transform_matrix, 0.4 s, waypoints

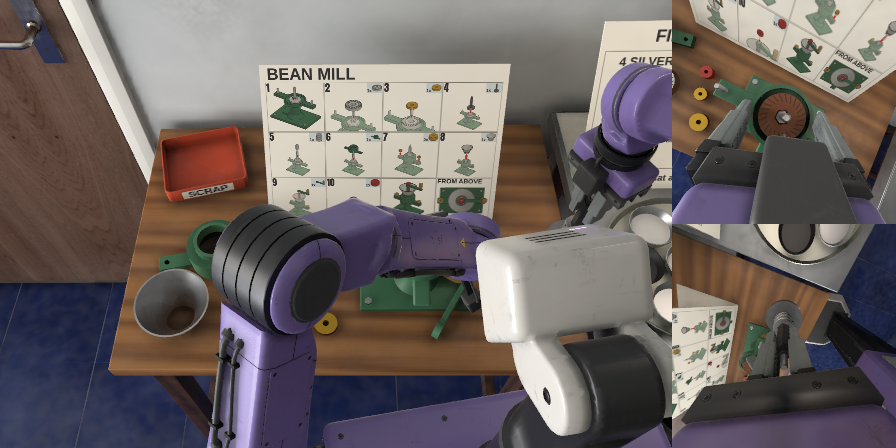R 382 -242 267, 0 0 -100, -94 -34 0, 18. L 446 -36 133, 56 6 -83, 11 -99 0, 90. Base. Camera -34 160 979, 54 -6 -84, -16 -99 -3
right matrix: 0.345 -0.939 -0.001 0.382 -0.939 -0.345 -0.001 -0.242 0.001 0.001 -1.000 0.267; gripper: 0.018
left matrix: 0.822 0.112 0.558 0.446 0.092 -0.994 0.064 -0.036 0.561 -0.001 -0.828 0.133; gripper: 0.090
base: 0.000 0.000 0.000

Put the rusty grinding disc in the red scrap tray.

right matrix: 0.344 -0.939 -0.002 0.382 -0.939 -0.344 0.000 -0.242 -0.001 0.002 -1.000 0.269; gripper: 0.000
left matrix: 0.822 0.110 0.559 0.445 0.091 -0.994 0.062 -0.035 0.562 0.000 -0.827 0.124
